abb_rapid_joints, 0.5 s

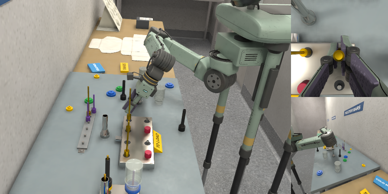R joints 56 103 -72 136 83 -96 -86, 640 56 82, 47 -11 -88, -23 -97 0, 4. Torso joints 607. Base. Camera 883 1099 715, -25 -85 -47, -97 24 7
MoveAbsJ [55.6,102.8,-71.7,136.1,83.4,-95.9,-85.8], vmax, fine, tool0;
g_MoveTo 3.9;
Set_torso [606.6];
Set_base [0.0,0.0,0.0];

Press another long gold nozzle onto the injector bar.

MoveAbsJ [55.1,101.6,-74.1,135.7,82.3,-95.2,-85.9], vmax, fine, tool0;
g_MoveTo 0.0;
